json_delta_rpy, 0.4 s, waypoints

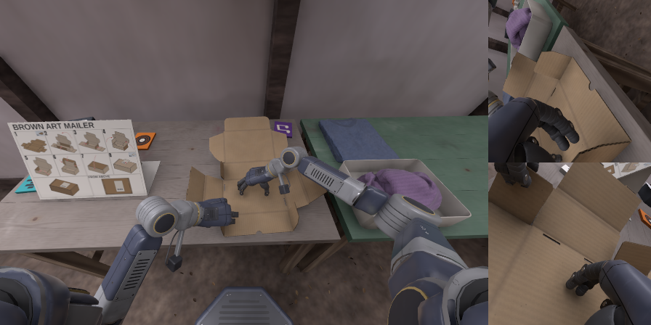R 491 -40 17, 1 2 -100, 11 99 2, 85, tips 15 -3 124, 24 96 125, 6 97 126, -10 40 66, -21 39 60. L 354 75 79, 42 3 -90, -7 100 0, 34, tips 14 -22 124, 23 -71 126, 7 -71 125, -10 -40 66, -22 -39 60. Base. Head 0 48. Camera 107 0 623, 67 0 -74, 0 -100 0

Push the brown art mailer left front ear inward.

{"right": {"position": {"x": -1.6, "y": -4.3, "z": -16.8}, "rotation": {"roll": -1.2, "pitch": 0.9, "yaw": -0.1}, "grip": 0.73, "thumb": {"thumb_x": -0.8, "thumb_y": 14.2, "thumb_z": 1.8}, "index": {"index_x": -0.4, "index_y": -0.3, "index_z": 0.0}, "middle": {"middle_x": -1.0, "middle_y": -15.1, "middle_z": 0.5}, "ring": {"ring_x": -0.1, "ring_y": 0.2, "ring_z": -0.8}, "little": {"little_x": -0.6, "little_y": -0.2, "little_z": -0.7}}, "left": {"position": {"x": 0.3, "y": 0.2, "z": -11.2}, "rotation": {"roll": 0.0, "pitch": 0.3, "yaw": -0.1}, "thumb": {"thumb_x": 0.1, "thumb_y": -0.1, "thumb_z": 0.0}, "index": {"index_x": 0.0, "index_y": -0.1, "index_z": 0.0}, "middle": {"middle_x": -0.4, "middle_y": 0.5, "middle_z": 0.1}, "ring": {"ring_x": 0.0, "ring_y": 0.0, "ring_z": -0.4}, "little": {"little_x": 0.4, "little_y": 0.0, "little_z": -0.6}}, "base": {"forward": 0.0, "left": 0.1, "turn_left": 0.0}, "head": {"pan": -0.1, "tilt": -0.1}}
